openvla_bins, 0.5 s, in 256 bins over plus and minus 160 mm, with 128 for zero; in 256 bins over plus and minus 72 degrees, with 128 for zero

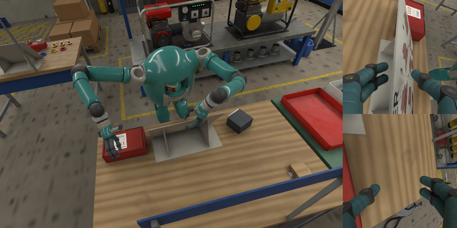R -275 193 965, 36 90 23, 2 24 -97, 69, tips 0 -44 145, 12 43 147, -12 42 147. L 86 42 1002, -55 53 64, -25 -84 48, 40, tips 0 29 146, 12 -28 147, -12 -28 147. Base. Camera 1812, -8 -67 -73

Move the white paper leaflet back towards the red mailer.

128 128 128 128 128 128 140 128 128 128 128 128 128 128 128 128 129 105 91 128 128 128 140 128 140 128 128 116 128 128 116 128 128 128 128
